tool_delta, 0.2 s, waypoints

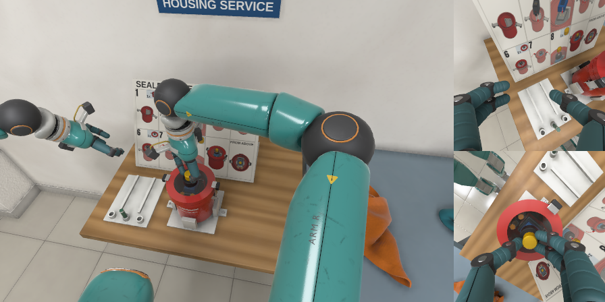R -111 521 403, -1 100 0, -52 -1 85, 17, tips 0 -19 146, 12 17 147, -12 15 147. L -335 509 497, 36 82 45, 77 1 -63, 60, tips 0 40 138, 12 -38 139, -12 -38 139. Base. Camera 702, -2 74 68, 100 3 0

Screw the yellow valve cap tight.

R500500500500500509484t500507497i500495499m500495498 L500500500500500500501t500500501i500500500m500500500 B500500500
